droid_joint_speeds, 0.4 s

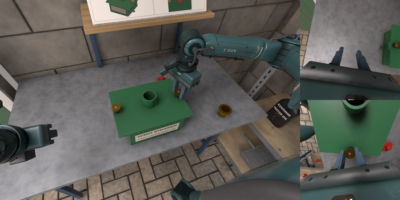R joints 46 65 -51 119 -105 96 -32, 380 -298 114, -1 1 -100, 98 -19 -1, 29. L joints 98 44 -110 105 72 -47 -142, 540 131 153, 45 -29 -85, -53 -85 0, 40. Torso joints 409. Base. Camera 205 77 552, 41 -48 -78, -74 -68 3

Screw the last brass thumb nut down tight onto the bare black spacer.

[-0.08, -0.01, 0.09, 0.02, -0.03, 0.02, 1.29, 0.78, 0.00, 0.00, 0.00, 0.00, 0.00, 0.00, 0.00, 0.64, 0.000, 0.000, 0.000, 0.000]
